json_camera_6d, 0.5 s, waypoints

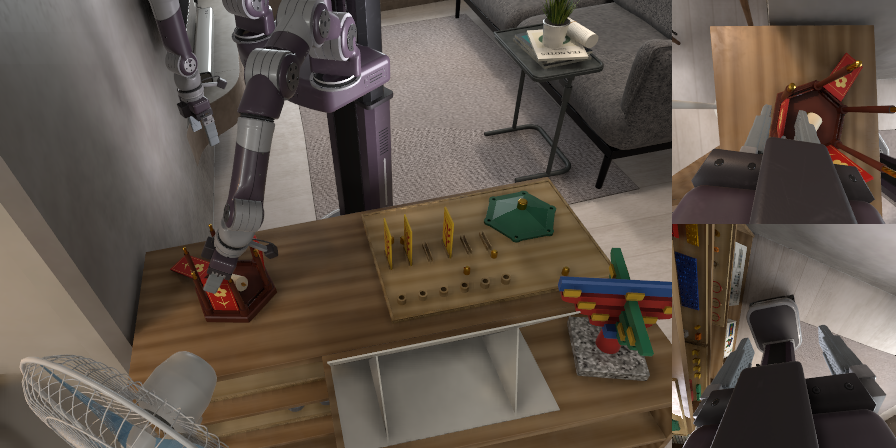R -381 -264 1507, 9 71 70, -63 -50 59, 94. L -268 121 1139, -41 63 66, 7 -70 71, 36. Base. Camera 996, -10 -71 -70
{"right": {"position": [-0.381, -0.264, 1.507], "rotation": [-0.769, 0.499, -0.401, -0.632, -0.500, 0.592], "gripper": 0.094}, "left": {"position": [-0.268, 0.121, 1.139], "rotation": [-0.908, -0.338, -0.248, 0.068, -0.703, 0.708], "gripper": 0.036}, "base": [0.000, 0.000, 0.000]}

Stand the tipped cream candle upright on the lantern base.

{"right": {"position": [-0.381, -0.264, 1.507], "rotation": [-0.769, 0.499, -0.400, -0.633, -0.500, 0.591], "gripper": 0.094}, "left": {"position": [-0.273, 0.078, 1.104], "rotation": [-0.920, -0.345, -0.184, 0.124, -0.703, 0.700], "gripper": 0.036}, "base": [0.000, 0.000, 0.000]}
